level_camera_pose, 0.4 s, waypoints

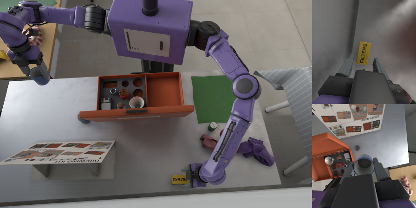R -473 708 439, 0 97 -25, -100 0 -1, 55. L 126 1023 75, -41 91 -4, -3 3 100, 58. Base. Camera 1111, -1 92 40, 100 1 0
R382677360500597475400500499055 L532756269459591496497503600058 B500500500

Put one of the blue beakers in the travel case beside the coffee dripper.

R382677360500597475400500499050 L526767268459591496497503600058
